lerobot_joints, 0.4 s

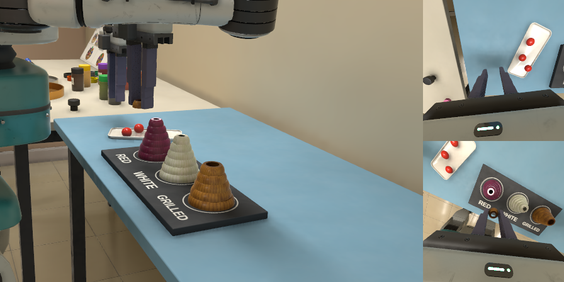R joints 90 32 -77 127 97 -100 86, 315 -89 144, 0 1 -100, 17 -99 -1, 30. L joints 79 54 -77 113 86 -96 56, 419 241 82, 0 0 -100, -4 -100 0, 35. Torso joints 380. Camera -146 -954 361, 57 77 -29, 81 -58 5
{"right_j1.pos": 89.5, "right_j2.pos": 31.6, "right_j3.pos": -77.2, "right_j4.pos": 126.8, "right_j5.pos": 97.0, "right_j6.pos": -99.8, "right_j7.pos": 85.9, "right_grip.pos": 23, "left_j1.pos": 78.9, "left_j2.pos": 54.4, "left_j3.pos": -77.2, "left_j4.pos": 113.2, "left_j5.pos": 85.6, "left_j6.pos": -96.2, "left_j7.pos": 55.6, "left_grip.pos": 27, "t1.pos": 380.1}

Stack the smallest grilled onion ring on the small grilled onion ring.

{"right_j1.pos": 87.6, "right_j2.pos": 50.5, "right_j3.pos": -73.9, "right_j4.pos": 132.2, "right_j5.pos": 98.6, "right_j6.pos": -101.5, "right_j7.pos": 75.8, "right_grip.pos": 22, "left_j1.pos": 78.9, "left_j2.pos": 43.8, "left_j3.pos": -78.1, "left_j4.pos": 106.7, "left_j5.pos": 83.6, "left_j6.pos": -96.5, "left_j7.pos": 54.8, "left_grip.pos": 27, "t1.pos": 380.1}
